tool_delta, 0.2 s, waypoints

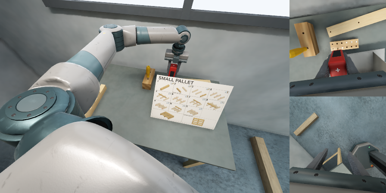R 654 449 -108, 0 100 0, -88 0 -48, 76. L 184 533 580, 0 100 0, 97 0 -24, 42. Base. Head 37 54. Camera 726, 0 81 59, 100 0 0

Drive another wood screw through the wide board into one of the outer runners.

R500500500499500499500 L499500507500500499490 B500500500 E498500
